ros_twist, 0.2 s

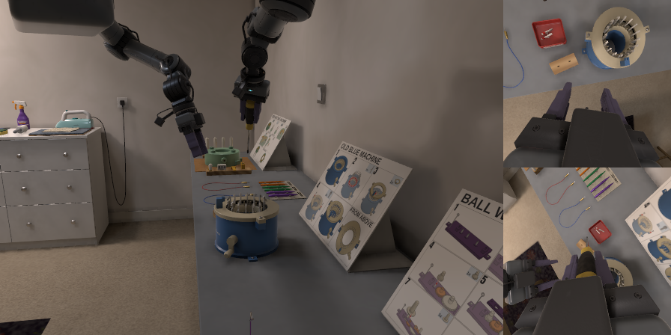R 499 60 363, 20 45 -87, 73 -66 -18, 30. L 365 142 251, 22 -30 -93, -63 -77 10, 56. Base. Camera -71 -932 473, 49 84 -23, 87 -50 1

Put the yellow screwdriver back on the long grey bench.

right_twist: {linear: {x: -0.006, y: -0.090, z: 0.218}, angular: {x: 1.36, y: -0.65, z: -0.63}}
right_gripper: {position: 0.000}
left_twist: {linear: {x: 0.135, y: -0.128, z: 0.216}, angular: {x: -0.19, y: -1.21, z: -1.34}}
left_gripper: {position: 0.056}
cmd_vel: {linear: {x: 0.000, y: 0.000}, angular: {z: 0.00}}
